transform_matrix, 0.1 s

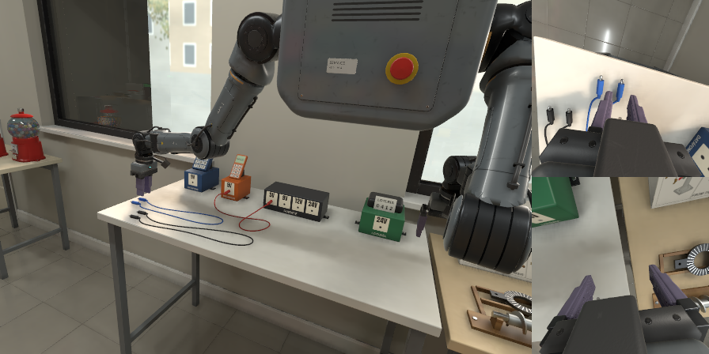R 245 -237 915, 21 0 -98, 0 -100 0, 94. L 181 797 844, -1 8 -100, 100 9 0, 28. Base. Camera -631 -61 1284, 88 37 -30, 40 -91 7
right matrix: 0.978 0.000 0.208 0.245 0.000 -1.000 0.001 -0.237 0.208 -0.001 -0.978 0.915; gripper: 0.094
left matrix: -0.087 0.996 -0.012 0.181 0.993 0.088 0.084 0.797 0.084 -0.005 -0.996 0.844; gripper: 0.028
base: 0.000 0.000 0.000

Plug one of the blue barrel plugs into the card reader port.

left matrix: -0.085 0.996 -0.012 0.181 0.993 0.086 0.084 0.798 0.085 -0.005 -0.996 0.836
